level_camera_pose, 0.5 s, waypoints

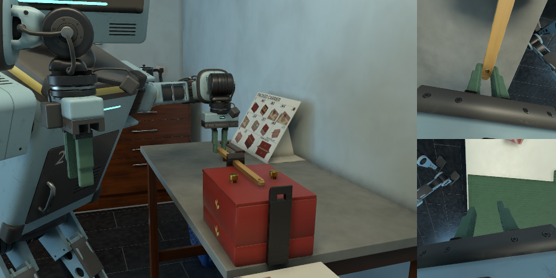R -196 188 582, 1 100 0, 59 -1 -81, 41. L 37 313 1246, 0 100 2, -96 0 -28, 17. Base. Camera 479, 0 22 98, 100 -1 0
R451547395501600500559499419041 L509578562500600502404500472017 B500500500

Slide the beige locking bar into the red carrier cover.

L514578544499600502404500473000
